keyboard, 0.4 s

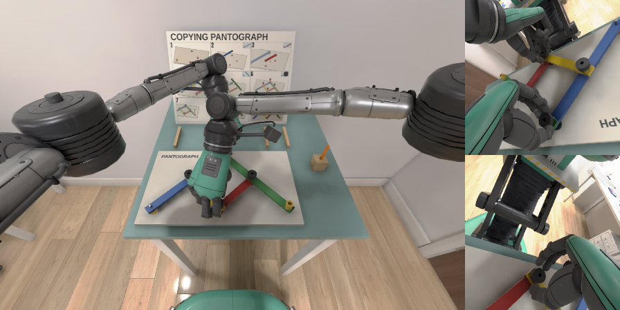R -33 413 201, 0 100 0, -31 0 -95, 30, tips 15 25 124, 24 69 125, 6 69 125, -10 40 66, -22 39 59. L -32 416 371, 0 100 -1, -33 1 94, 16, tips 15 -31 124, 24 -63 125, 6 -63 125, -10 -43 56, -22 -42 51. Base. Head 0 40. Camera 473, 0 77 64, 100 0 0

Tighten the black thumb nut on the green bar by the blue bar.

R> d1 f1 x5 thumb 0 4 0 index 0 -3 0 middle 0 -5 0 L> x15 thumb 1 7 2 index 0 -3 0 middle 0 -3 1
